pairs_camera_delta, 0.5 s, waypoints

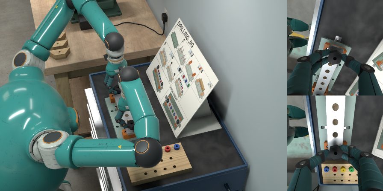R -46 106 1674, 2 72 69, 94 -24 23, 27, tips 0 -23 145, 12 21 146, -12 21 146. L -104 -32 1824, 2 73 69, 84 -39 38, 27, tips 0 23 145, 12 -20 146, -12 -22 146. Base. Camera 1313, -2 -73 -69

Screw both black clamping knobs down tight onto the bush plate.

R: position x=+1 y=+0 z=-1 rotation rx=+0.9 ry=+44.4 rz=+42.6 grip=-15 thumb thumb_x=+0 thumb_y=+15 thumb_z=-5 index index_x=+0 index_y=-10 index_z=-3 middle middle_x=+0 middle_y=-10 middle_z=-3 | L: position x=-2 y=+1 z=+0 rotation rx=+1.5 ry=+44.9 rz=+42.8 grip=-15 thumb thumb_x=+0 thumb_y=-15 thumb_z=-5 index index_x=+0 index_y=+10 index_z=-3 middle middle_x=+0 middle_y=+10 middle_z=-3 | base forward=+0 left=+0 turn_left=+0.0
